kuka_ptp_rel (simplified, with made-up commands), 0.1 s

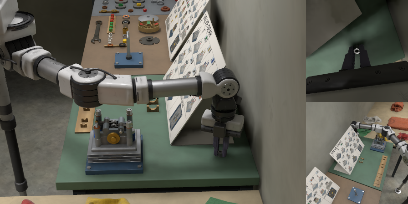R joints 52 91 -89 57 -90 91 -64, 853 -264 16, 0 -1 -100, 93 -36 0, 13. Torso joints 583. Base. Camera 647 -1443 890, 1 86 -51, 100 -2 -1

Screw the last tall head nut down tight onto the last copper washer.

PTP_REL {A1 0.02, A2 0.42, A3 0.20, A4 -0.39, A5 0.23, A6 0.39, A7 -0.39}
GRIP(0.1)
